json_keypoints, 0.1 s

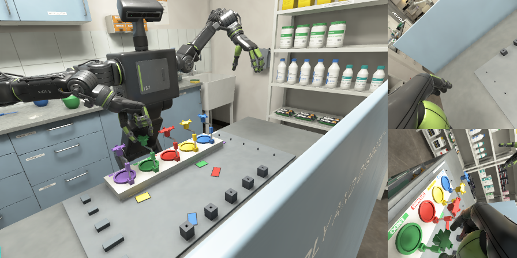R 383 -240 156, 50 4 -87, -2 100 4, 27, tips 15 18 125, 15 75 125, 7 43 74, -10 40 65, -21 38 58. L 414 257 300, 0 0 -100, -100 0 0, 96, tips 15 12 123, 21 -106 124, 4 -106 125, -13 -107 122, -28 -104 102. Base. Camera 961 -511 423, -70 59 -39, 66 75 -6
{"right": {"points": [322.9, -244.9, 259.8, 383.0, -263.4, 155.0, 382.2, -216.9, 156.6], "thumb": [14.9, 17.7, 124.5], "index": [15.4, 75.2, 125.3], "middle": [6.6, 43.5, 73.7], "ring": [-10.2, 40.3, 64.7], "little": [-20.9, 37.9, 57.9]}, "left": {"points": [414.2, 257.2, 420.1, 356.1, 257.1, 300.2, 472.1, 257.2, 300.1], "thumb": [15.0, 12.0, 123.1], "index": [21.1, -105.6, 124.2], "middle": [4.0, -106.2, 125.3], "ring": [-12.6, -106.9, 121.5], "little": [-28.2, -104.4, 102.2]}, "base": [0.0, 0.0, 0.000]}

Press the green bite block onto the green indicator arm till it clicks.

{"right": {"points": [321.9, -241.3, 270.1, 381.2, -263.8, 165.6, 381.2, -217.2, 166.0], "thumb": [14.7, 17.9, 124.5], "index": [15.5, 74.6, 125.3], "middle": [6.6, 43.5, 73.8], "ring": [-10.3, 40.5, 65.5], "little": [-20.4, 38.1, 58.2]}, "left": {"points": [413.9, 257.5, 420.2, 355.9, 257.2, 300.2, 471.9, 257.3, 300.2]}}
